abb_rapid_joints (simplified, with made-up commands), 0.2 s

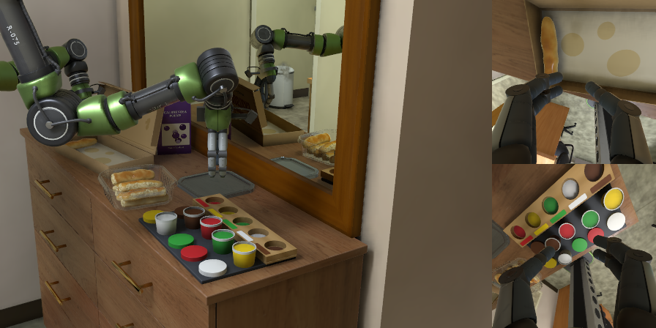R joints 38 12 101 42 -108 105, 475 -440 1098, 0 0 -100, -61 -79 0, 58, tips 0 -38 145, 12 37 146, -12 37 146. L joints 17 8 90 29 -105 80, 498 323 995, -1 19 -98, 2 -98 -19, 34, tips 0 26 145, 12 -25 146, -12 -24 146. Torso joints 840. Base. Camera -336 -1530 1588, 60 73 -34, 78 -63 2
T_ROB_R: MoveAbsJ [38.2,11.9,101.2,42.5,-107.9,104.8], v10, fine, tool0;
T_ROB_R: g_MoveTo 57.5;
T_ROB_R: Set_thumb [0.0,-38.0,145.3];
T_ROB_R: Set_index [11.5,36.6,146.3];
T_ROB_R: Set_middle [-11.5,36.6,146.3];
T_ROB_L: MoveAbsJ [17.2,8.4,89.8,28.6,-105.1,80.4], v10, fine, tool0;
T_ROB_L: g_MoveTo 33.7;
T_ROB_L: Set_thumb [0.0,26.1,145.3];
T_ROB_L: Set_index [11.5,-25.0,146.3];
T_ROB_L: Set_middle [-11.5,-24.4,146.2];
Set_torso [840.0];
Set_base [0.0,0.0,0.0];

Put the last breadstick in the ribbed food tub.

T_ROB_R: g_MoveTo 57.9;
T_ROB_R: Set_thumb [0.0,-38.3,145.3];
T_ROB_R: Set_index [11.5,36.4,146.6];
T_ROB_R: Set_middle [-11.5,36.4,146.6];
T_ROB_L: MoveAbsJ [21.0,10.0,88.0,26.0,-105.1,77.3], v200, fine, tool0;
T_ROB_L: g_MoveTo 33.4;
T_ROB_L: Set_thumb [0.0,26.2,145.3];
T_ROB_L: Set_index [11.5,-25.1,146.2];
T_ROB_L: Set_middle [-11.5,-24.5,146.1];
Set_base [0.0,0.1,0.0];
